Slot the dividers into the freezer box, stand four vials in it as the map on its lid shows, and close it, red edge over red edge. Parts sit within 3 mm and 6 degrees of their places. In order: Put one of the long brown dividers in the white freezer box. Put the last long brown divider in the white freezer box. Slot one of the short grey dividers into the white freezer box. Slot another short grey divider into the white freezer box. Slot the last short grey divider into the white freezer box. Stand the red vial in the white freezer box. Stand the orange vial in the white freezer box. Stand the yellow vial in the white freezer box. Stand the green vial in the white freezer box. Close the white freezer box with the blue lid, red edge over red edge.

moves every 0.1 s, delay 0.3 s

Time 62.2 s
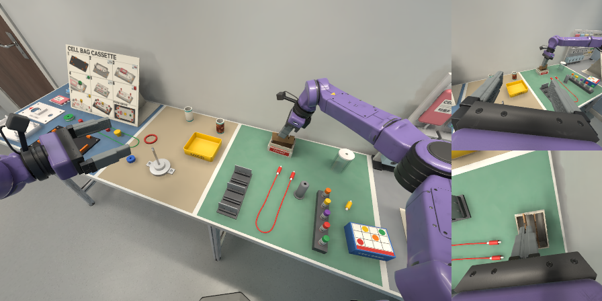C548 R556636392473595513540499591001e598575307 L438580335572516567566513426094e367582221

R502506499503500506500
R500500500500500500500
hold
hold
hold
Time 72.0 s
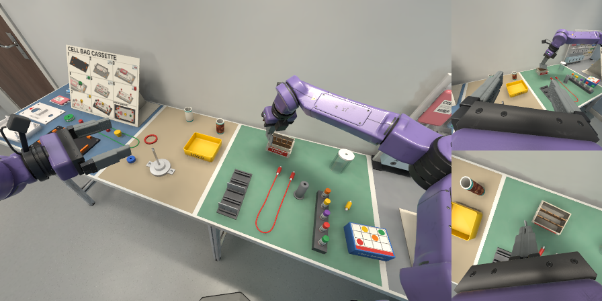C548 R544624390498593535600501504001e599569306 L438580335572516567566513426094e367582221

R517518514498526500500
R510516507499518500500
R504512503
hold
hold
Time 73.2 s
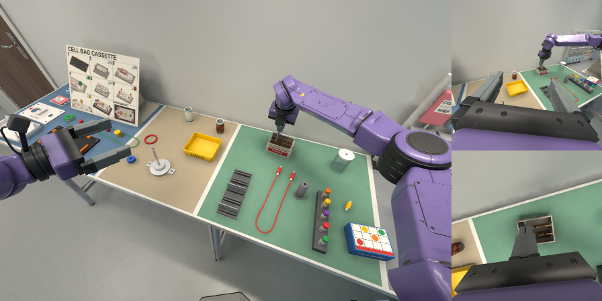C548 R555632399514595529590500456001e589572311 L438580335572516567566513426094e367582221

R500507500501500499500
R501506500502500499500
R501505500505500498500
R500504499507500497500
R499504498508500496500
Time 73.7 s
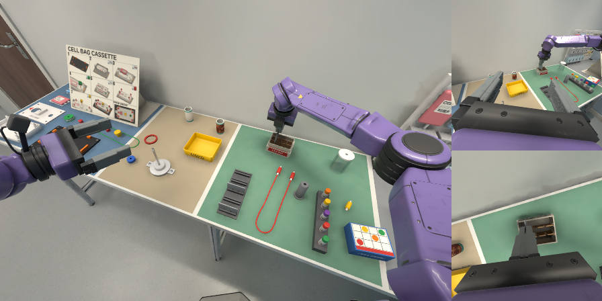C548 R554634399515595529590500456001e589573311 L438581335572516567566513426094e367582221

R499505498507500496500
R499506498506500497500
R499507498505500498500
R499507499
R500507499
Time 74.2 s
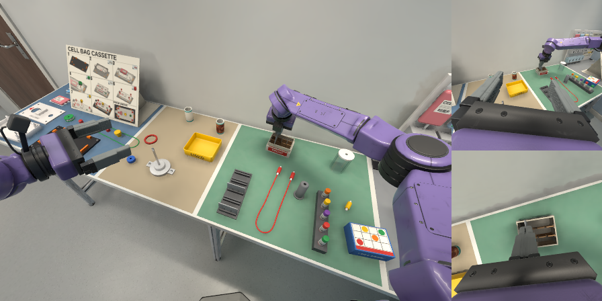C548 R554636399519591537590500456001e592574310 L438580335572516567566513426094e367582221

R500507500
R500508499
R500508500
R500508500
R500508500
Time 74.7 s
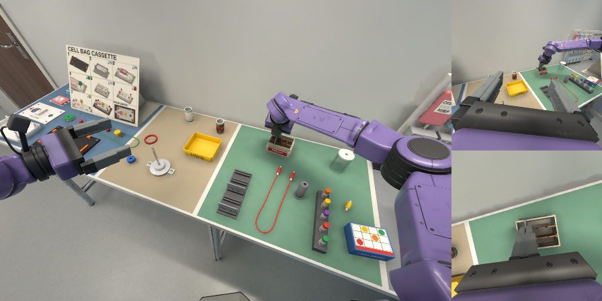C548 R554639398520589541590500456001e592575310 L438580335572516567566513426094e367582221

R500508500
R500508500
R500508500
R500507499
hold
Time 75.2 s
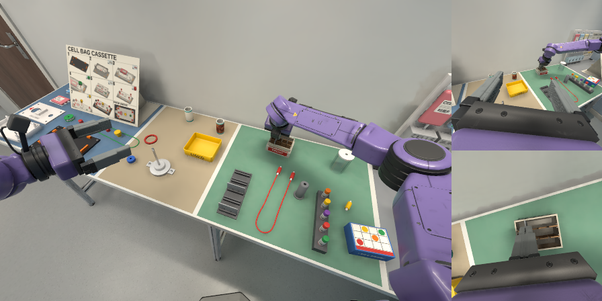C548 R554642398520589540590500456001e592577310 L438580335572516567566513426094e367582221

hold
hold
R500500500500500500515
R500500500500500500509
R500499500
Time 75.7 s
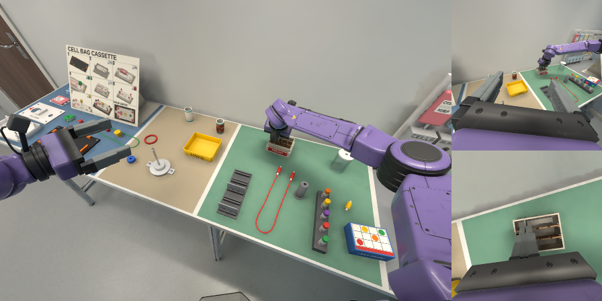C548 R554644398520589541590500456001e592578310 L438580335572516567566513426094e367582221

R500491500
R500480500500499500500
R493467493500489500500e514488494
R484460483499476500500
R470461467499463500500
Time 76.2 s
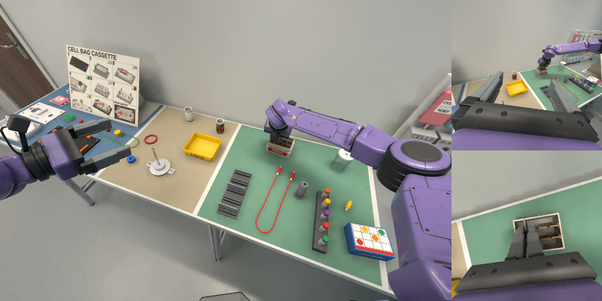C548 R554643398520589541590500456010e592577310 L438581335572516567566513426094e367582221

R459468452499455500513
R449478440499451500500
R444486432499450500500
R440494428498449500500
R440500426498449500500
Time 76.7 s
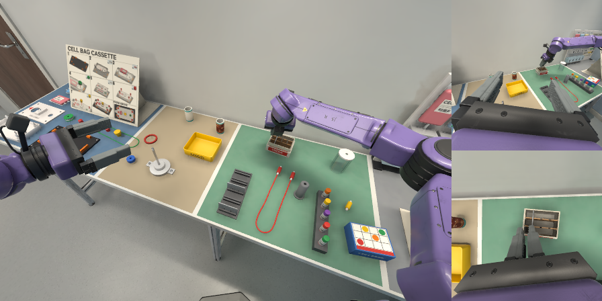C548 R545629388503589545600500493023e603571303 L438580335572516567566513426094e367582221

R441507426498448500500
R443512427498448500500e502509499
R450519434499451500500
R458523444499456500500
R470524460499464500500
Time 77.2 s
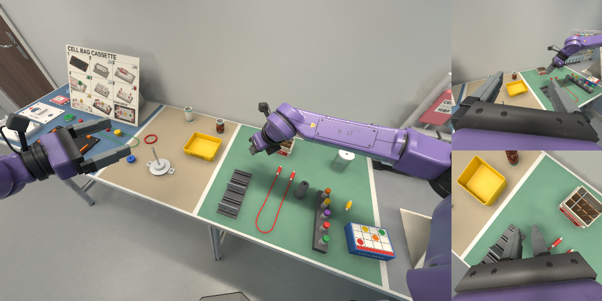C548 R522628360475590535581499559023e608571299 L438580335572516567566513426094e367582221

R481522475499473500500
R491515487499484500500
R496508495499492501500
R499503498
hold
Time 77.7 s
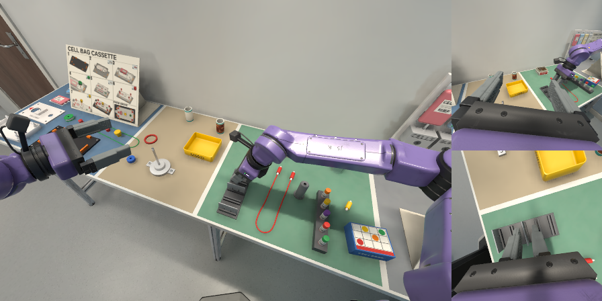C548 R508636342462591517540499592023e606575301 L438580335572516567566513426094e367582221

hold
R500509500
R501517500
R501521500
R501519500
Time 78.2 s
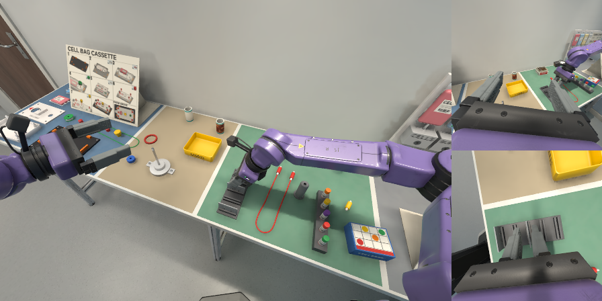C548 R507638341460591515536500593023e606575301 L438580335572516567566513426094e367582221

R500513500
hold
R500502500
R500500500500500500477
hold
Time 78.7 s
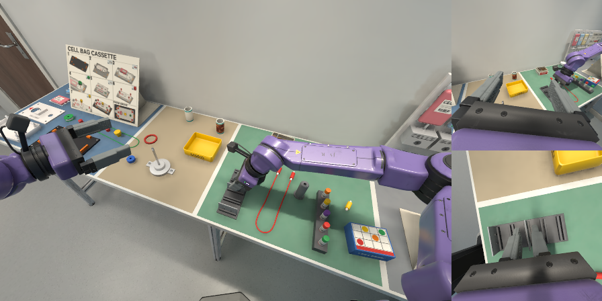C548 R508644341460591515536501593023e605578301 L438580335572516567566513426094e367582221

R500500500
hold
hold
hold
R500490500
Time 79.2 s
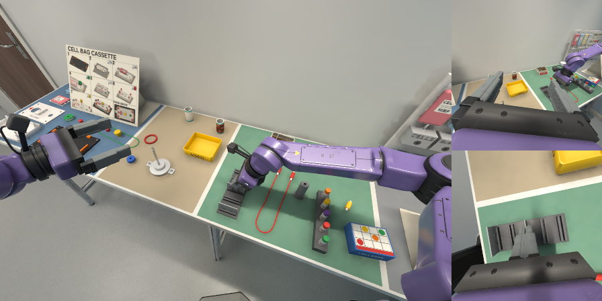C548 R507645341460591515536500593001e605578302 L438580335572516567566513426094e367582221

R501479501500501499500
R506461506500509499500
R513449514500519498500
R525446529499531498500
R537452542498539497500
R548463553498543497500
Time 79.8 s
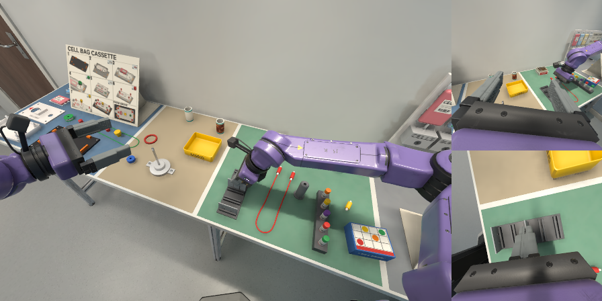C548 R509635343462591518543500590001e606574301 L438580335572516567566513426094e367582221

R554474559497545497500e501489498
R557484562497545498500e498494501
R558492563497545498500e493496505
R559499563497545498500e488497509
R559505562497545498500e483499513
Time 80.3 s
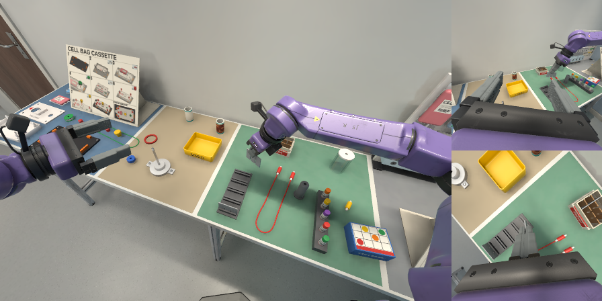C548 R527620362480593531585500553001e608567299 L438580335572516567566513426094e367582221

R558511560497546499500e479503516
R555517557497546499500
R547523547497543500500
R537525536497537500500
R524524522498528500500
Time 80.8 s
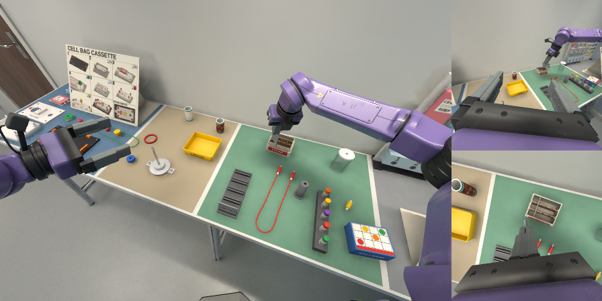C548 R549622387501595532600501493001e601567304 L438580335572516567566513426094e367582221

R513521512499518499500
R506515505500510499500
hold
hold
hold
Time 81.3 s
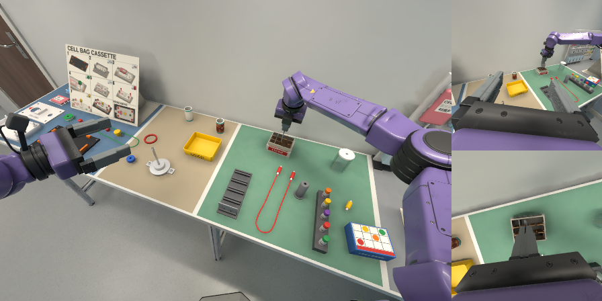C548 R559630396512596526590500457001e593570309 L438580335572516567566513426094e367582221

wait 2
R500502500
R500505500500501500500
R500507500
R500508500
R500507500501501500500
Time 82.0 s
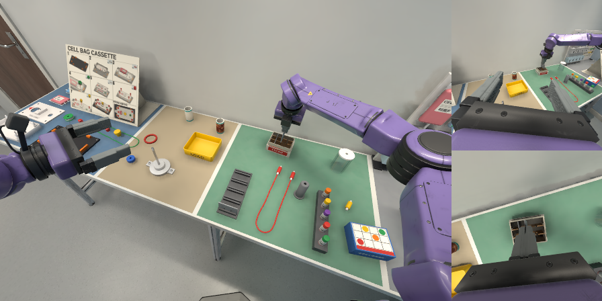C548 R559631397513596526590500456001e593571309 L438580335572516567566513426094e367582221

R500506501502501499500
R500505500504501498500
R500504499506500497500
R499504498508500496500
R500505498507500497500
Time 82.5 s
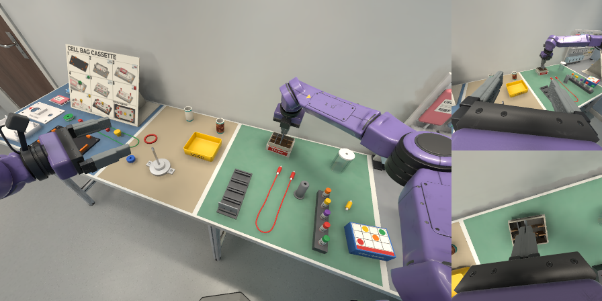C548 R559634397514595527589500455001e593572309 L438580335572516567566513426094e367582221

R499505498507500497500
R499506498505500498500
R499507499
R500508500502500499500
R500508500
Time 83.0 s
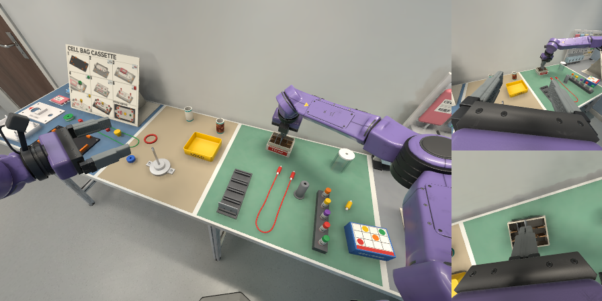C548 R559636396518592536589500454001e596573308 L438580335572516567566513426094e367582221

R500508499
R500508499
R500508500
R500507500
R500507500
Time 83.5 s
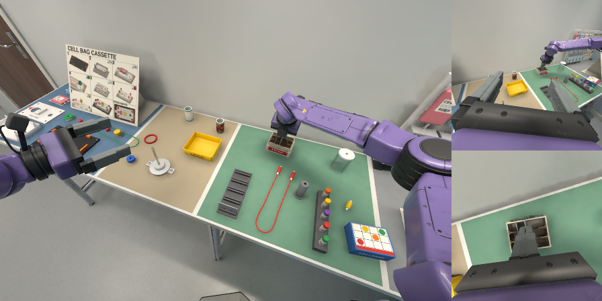C548 R559639396519591538589500454001e596574308 L438580335572516567566513426094e367582221

R500507500
R500508500
R500507500
R500505500
hold
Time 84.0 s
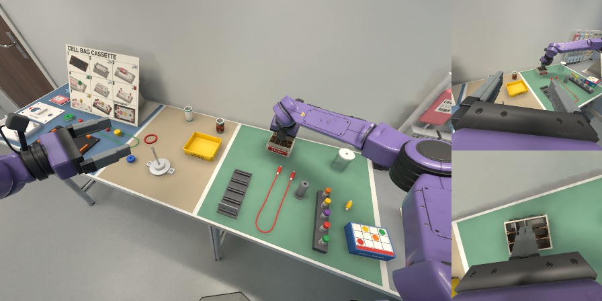C548 R559642396519590538589500455001e596575308 L438580335572516567566513426094e367582221

hold
R500501499500500500514
R500501500500500500509
hold
hold
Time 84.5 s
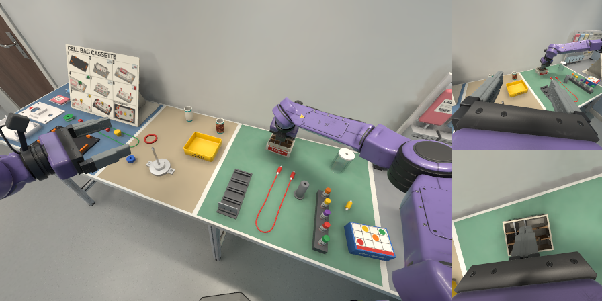C548 R559644396519590538589500455001e595576308 L438580335572516567566513426094e367582221

R500500500
R500494500
R500485500
R496473495500494500500
R489463487500484500500
R477461473500473500500
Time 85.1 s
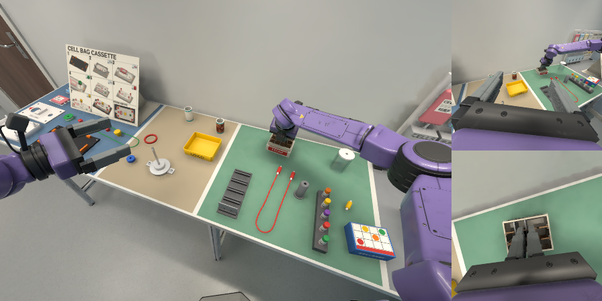C548 R559643396519590538589500455010e596575308 L438580335572516567566513426094e367582221

R464467458500465500500
R455476446499462500500
R449484439499461500513
R447490436499462500500e520500484
R446494434499463500500e516501487
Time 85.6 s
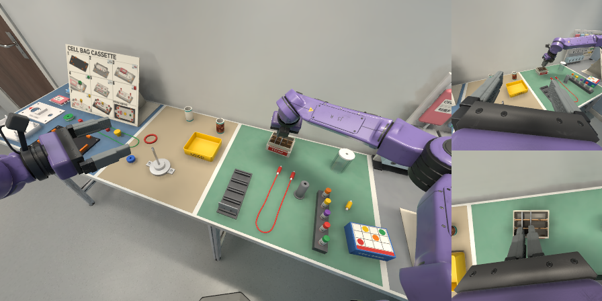C548 R551630387508590542598500481010e604569302 L438580335572516567566513426094e367582221

R447497433499463500500
R447499433499464500500
R447502433499463500500
R447505432499463500500
R448509432499462501500
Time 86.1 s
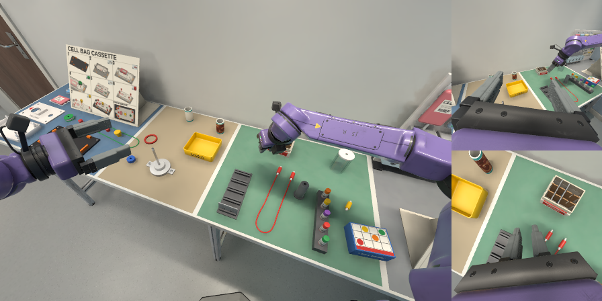C548 R531627362487591540595499532023e610569297 L438580335572516567566513426094e367582221

R448514432499461501500
R453518438499462501500
R460522446500465500500
R471522460500471500500
R481520474500477501500
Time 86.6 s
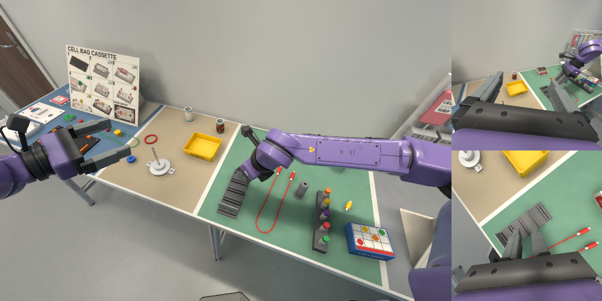C548 R510630336469591529567499575023e607569300 L438580335572516567566513426094e367582221

R490515486499485501500
R496509493
hold
hold
hold
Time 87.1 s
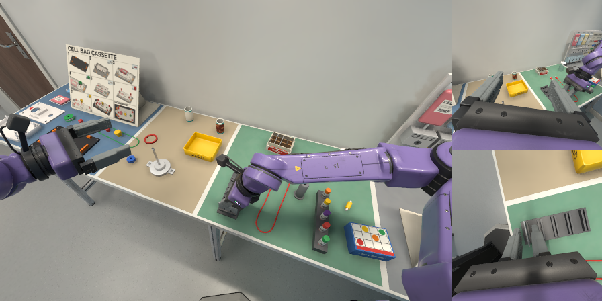C548 R500637323461591516537500593023e604572303 L438580335572516567566513426094e367582221

R500501500
R500507501
R501514501
R501519500e500512500
R500518500
R500513499
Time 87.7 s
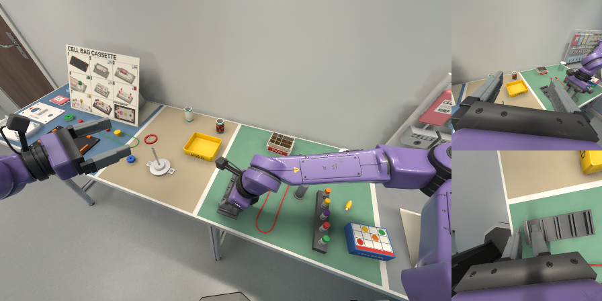C548 R500639322461591515536500593023e604573303 L438580335572516567566513426094e367582221

hold
hold
R500501500500500500477
hold
hold
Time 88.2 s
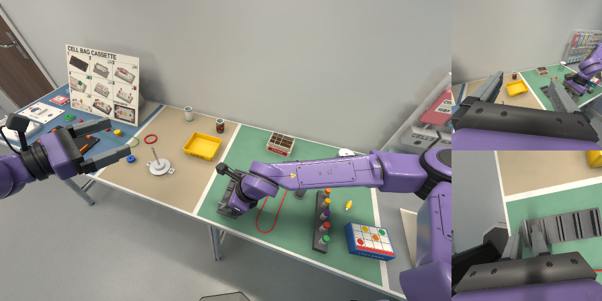C548 R500644322461591515536500593023e603576303 L438580335572516567566513426094e367582221

hold
hold
hold
R500490500
R501477501500501500500
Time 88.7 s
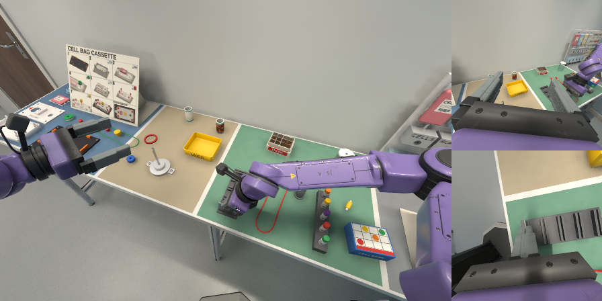C548 R500644322461591515536500593001e603576303 L438580335572516567566513426094e367582221

R507459509500509499500
R515448518499519498500
R528448534499529498500
R540455547498535497500
R550466558498538497500
R555475563498538498500
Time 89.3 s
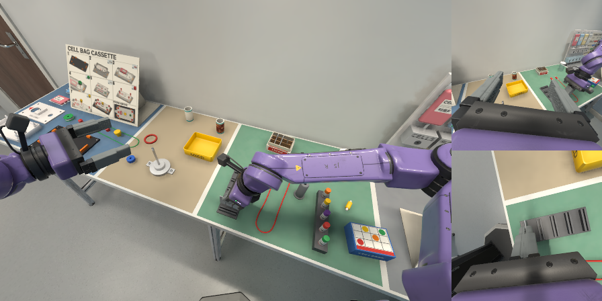C548 R502634325462591518543500590001e605571302 L438580335572516567566513426094e367582221

R558484565498538498500
R559490566498537498500
R560495567497537498500
R560499567497537498500e497501503
R560503566497537499500e492503508
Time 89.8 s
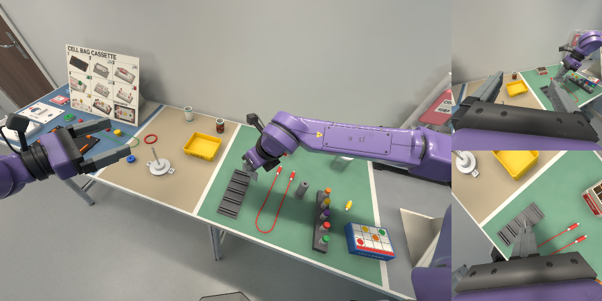C548 R522620348479593531584500555001e610564296 L438580335572516567566513426094e367582221

R560506566498538499500e488503511
R559511565498539499500e483504515
R558516562497539499500
R551521555497538499500
R543524545498535500500
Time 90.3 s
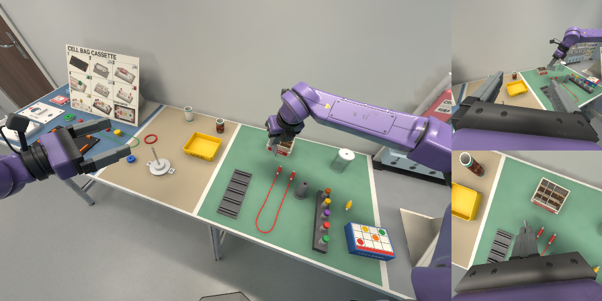C548 R546620375497594533600501507001e607565299 L438580335572516567566513426094e367582221

R529524530499528500500
R518522517500520500500
R509515507500511499500
hold
hold
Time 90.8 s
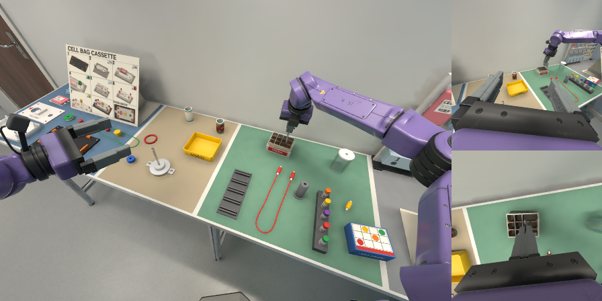C549 R563628393511596527592500461001e598568306 L438580335572516567566513426094e367582221

R500501500
hold
hold
R500501500
R500504500
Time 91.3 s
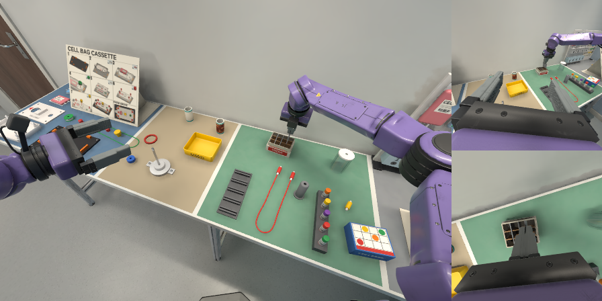C548 R565631395514596526589500455001e597569307 L438580335572516567566513426094e367582221

R500506500
R500507500
R500507500
R500507500501501500500
R500505500502501499500
R500505500505500498500
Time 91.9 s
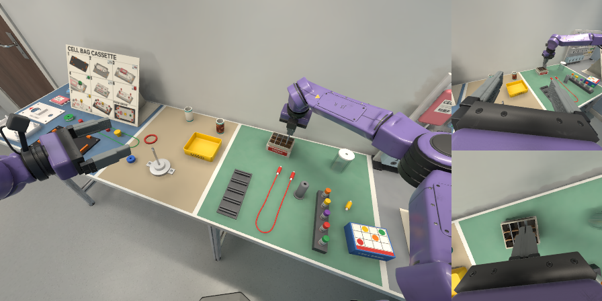C548 R564633395514596526589500455001e597570307 L438580335572516567566513426094e367582221

R500504499507500497500
R500505498508500496500
R499505498507500496500
R499506498506500497500
R499506498505500498500
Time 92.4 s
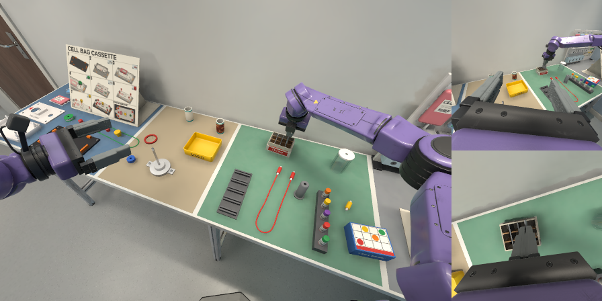C548 R565636394516593532589500454001e599571306 L438580335572516567566513426094e367582221

R500507499
R499507499
R500508500
R500508500
R500508500
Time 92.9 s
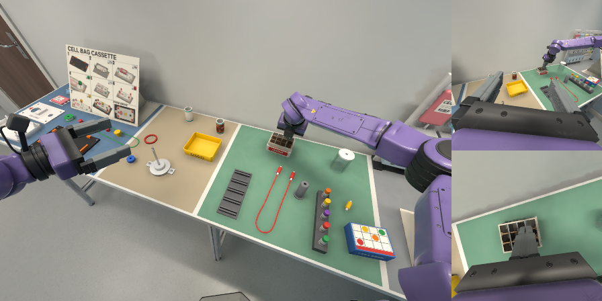C548 R564638394519591538589500454001e600572305 L438580335572516567566513426094e367582221

R500508500
R500507500
R500508500
R500507500
R500508499
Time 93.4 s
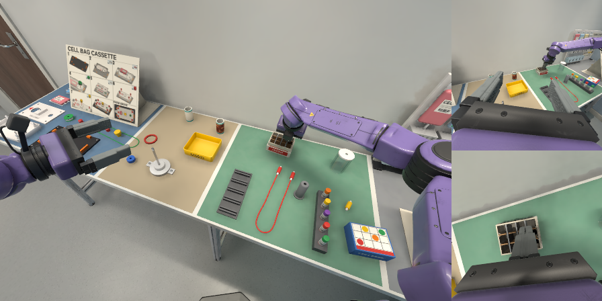C548 R564641394519591538589500454001e600573305 L438580335572516567566513426094e367582221

R500507499
hold
hold
hold
R500500500500500500514
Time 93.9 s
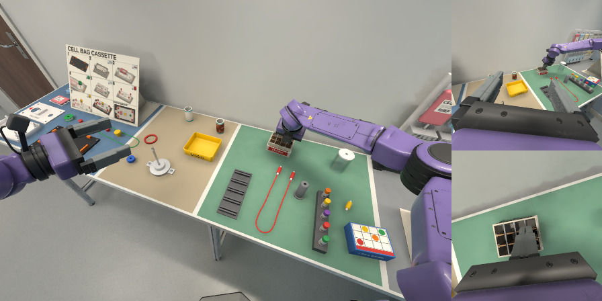C548 R564644394519591538589500454001e600575306 L438580335572516567566513426094e367582221

R500500500500500500509
hold
hold
R500499500
R500492500
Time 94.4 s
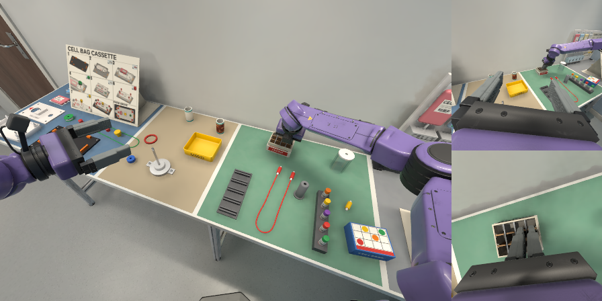C548 R564644394519591538589500454010e600575306 L438580335572516567566513426094e367582221

R500481499500499500500
R499467491500496500500
R499455480500492500500
R498451464500487500500
R498452449500485500500
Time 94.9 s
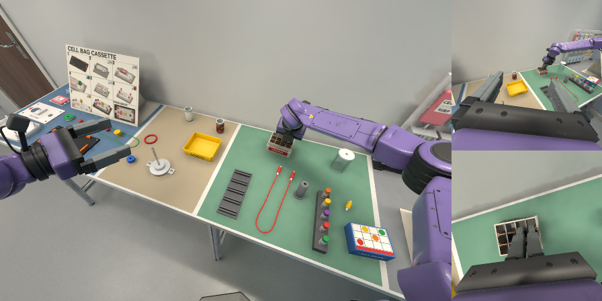C549 R564640393519591538589500455010e601572305 L438580335572516567566513426094e367582221

R498453440499484500500
R498453437499484500518
R498451437499484500500e533492458
R497451438499484499500e529495459
R497455444499485499500e524498463
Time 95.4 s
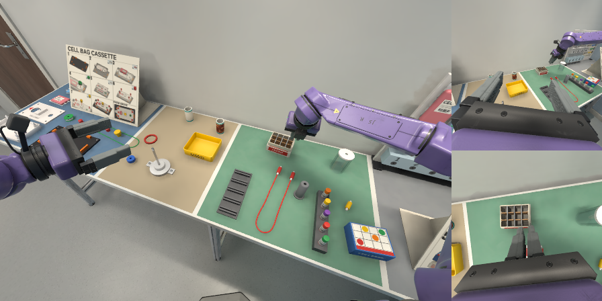C548 R563620375511590542596501473019e615565292 L438580335572516567566513426094e367582221

R498461451499487499500e519501469
R499471463499488500500e513501476
R499479474499490500500
R499487485499493500500
hold
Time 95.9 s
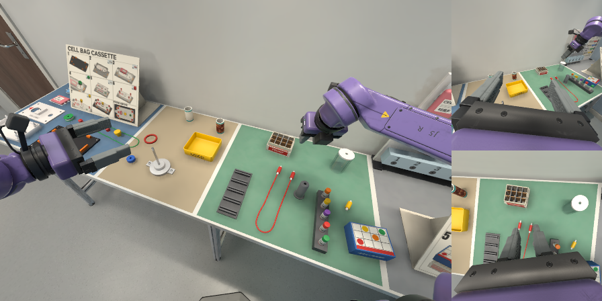C548 R562603354503590543600500493028e625564277 L438580335572516567566513426094e367582221

hold
hold
hold
B500500498
B500500491
B500500481
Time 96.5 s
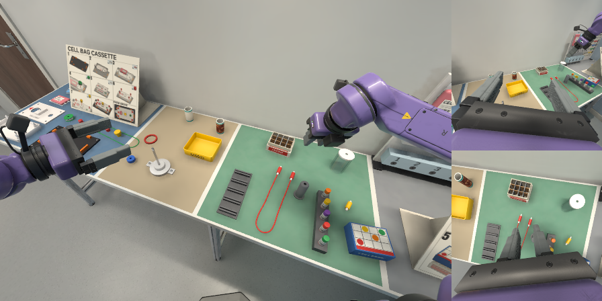C548 R562600350501591542600500499028e626564275 L438580335572516567566513426094e367582221

R501501500 B500500469
R502501500 B500500459
L502500501 B500500449
R502500499 B500500441
B500500433
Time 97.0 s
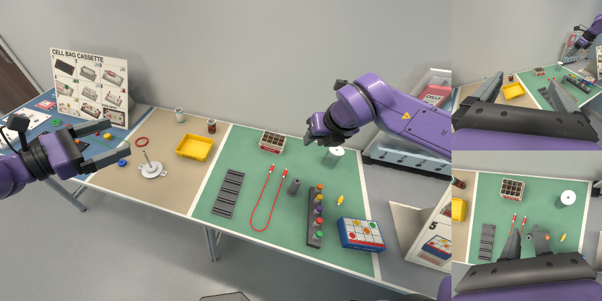C548 R562600350501591542600500499028e627564275 L438580335572516567566513426094e367582221

L501500500 B500500427
B500500422
B500500419
R501500499 B499500417
B499500417
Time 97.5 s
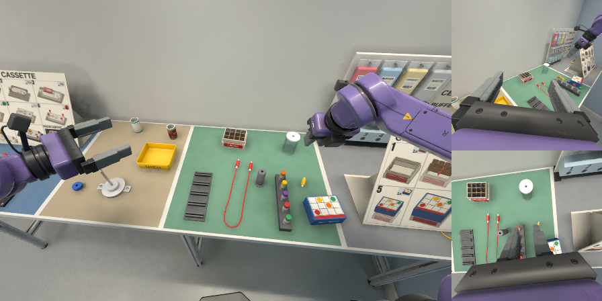C548 R562600350501591542600500499028e627564274 L438580336572516567566513426094e367582221

L501499499 B500500418
B500500420
R500500501 B500500424
B499500430
L499500499 B500500437
